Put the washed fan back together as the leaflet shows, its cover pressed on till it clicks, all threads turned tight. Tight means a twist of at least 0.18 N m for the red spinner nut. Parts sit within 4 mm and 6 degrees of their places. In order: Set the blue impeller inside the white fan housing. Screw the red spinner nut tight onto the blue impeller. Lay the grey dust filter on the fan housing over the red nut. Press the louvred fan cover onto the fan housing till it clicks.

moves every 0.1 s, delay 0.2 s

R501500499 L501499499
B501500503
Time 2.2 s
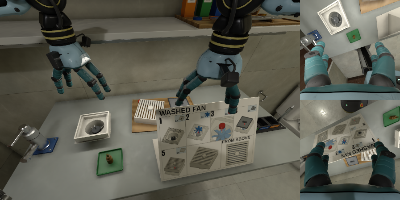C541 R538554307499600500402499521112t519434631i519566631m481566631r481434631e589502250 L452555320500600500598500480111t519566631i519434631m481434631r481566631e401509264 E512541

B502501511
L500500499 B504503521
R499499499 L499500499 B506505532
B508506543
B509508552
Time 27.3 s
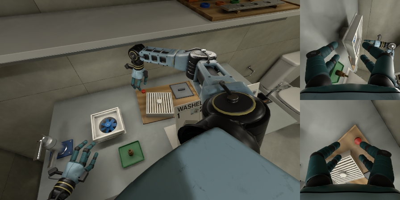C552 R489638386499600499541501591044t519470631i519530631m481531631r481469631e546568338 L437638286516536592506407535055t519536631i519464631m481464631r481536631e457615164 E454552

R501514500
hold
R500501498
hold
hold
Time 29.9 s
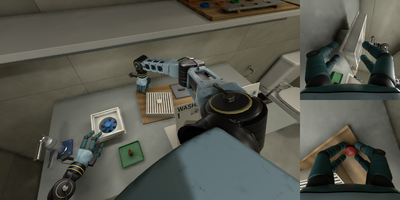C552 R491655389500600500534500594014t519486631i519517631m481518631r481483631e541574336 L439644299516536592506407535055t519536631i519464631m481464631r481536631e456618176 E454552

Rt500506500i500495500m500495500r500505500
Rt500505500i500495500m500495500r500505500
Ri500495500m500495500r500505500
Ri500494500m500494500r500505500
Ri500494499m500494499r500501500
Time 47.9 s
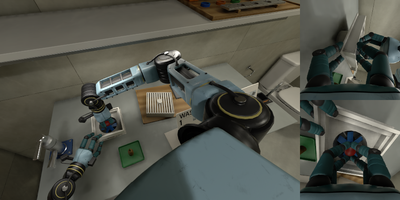C552 R448641320500600500458500591000t519495631i519508630m481506631r481493630e520567335 L439643299515534593505406534027t519522630i519479630m481479630r481522631e457618176 E454552

R501499499500565500500
R500499499500565500500
R500499499500565500500
R500499499500566501500
R500499499500566501500
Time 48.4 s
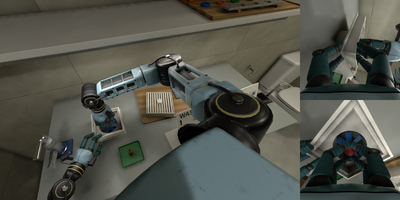C552 R448642320500600500563500578000t519495631i519508630m481506630r481493630e521570335 L439643299515534593505406534027t519522630i519479630m481479630r481522631e457618176 E454552

R501499499500566500500
R501499499500565500500
R500499499500565500500
R500499499500565500500
R501499499500566500500
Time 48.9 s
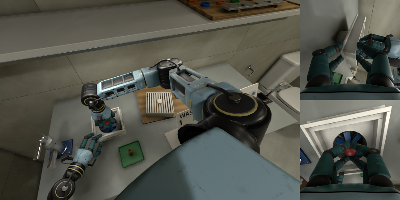C552 R448642320500600500600500497000t519495631i519508630m481506630r481493630e522574334 L439643299515534593505406534027t519522630i519479630m481479630r481522631e457618176 E454552

R501499499500566500500
R501499499500565500500
R500499499500565500500
R500499499500565500500
R500499499500566500500e499505497
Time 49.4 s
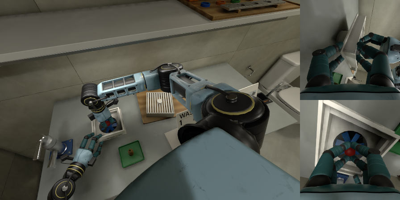C552 R448642320500600500550500414000t519495631i519508630m481506631r481493630e522578333 L439643299515534593505406534027t519522630i519479630m481479630r481522631e457618176 E454552

R500499499500566500500
R500499499500565500500
R501499499500549500500
R501499499500527500500
hold
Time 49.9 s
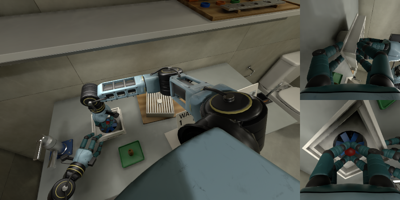C552 R448642320501600500448500415000t519495631i519508630m481506630r481493630e522581331 L439643299515534593505406534027t519522630i519479630m481479630r481522631e457618176 E454552

Rt499506497i500492496m500491496r500508496
Ri500493497m500492497r500507497
Rt499505498
Rt500503498i500495497m500494497r500505497
R500499499500498500500t500496499i500501499m500501498r500499499
R500499499500497500500t499491500i500507500m500508500r500493500
R501499499500495500500t499490501i500508501m500510501r500492501
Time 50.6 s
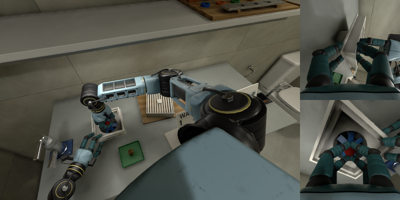C552 R448642320501600500441500419000t519495631i519508630m481506631r481492630e523581331 L439643299515534593505406534027t519522630i519479630m481479630r481522631e457618176 E454552

R501499499500481500500t499491501i500508501m500510501r500492501
R501499500500460500500i500504501m500505501r500496501
R500499500501444500500t500499500i500501500m500502500r500498500
R501500499501437500500
R500499498500435500500
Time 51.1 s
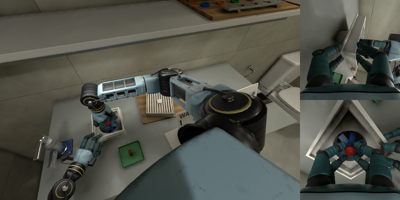C552 R448642320501600500470500405018t518483631i519517631m481517631r481484631e522580332 L439643299515534593505406534027t519522630i519479630m481479630r481522631e457618176 E454552

R501499499500434500500
R501499499500434500500
R501500499500435500500
R501500499501435500500
R501499500501435500500
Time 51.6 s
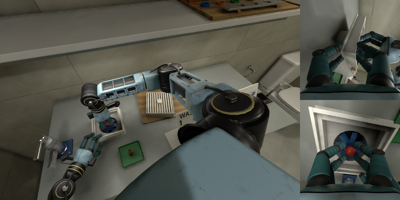C552 R448642320500600500565500424016t518484631i519516631m481517631r481483631e522576333 L439643299515534593505406534027t519522630i519479630m481479630r481522631e457618176 E454552

R500499499500435500500
R500499499500435499500
R500499499500434500500
R501499499500434500500
R501499500500435500500
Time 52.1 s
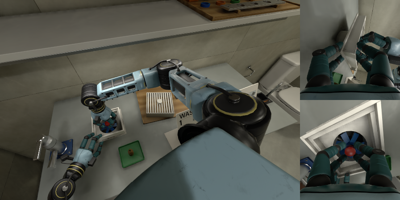C552 R447642320500600500599500515016t518484631i519516631m481517631r481483631e521573334 L439643299515534593505406534027t519522630i519479630m481479630r481522631e457618176 E454552

R501500499501435500500
R500499499500435500500
R501500499500434500500
R501499500500434500500
R501499499500435500500
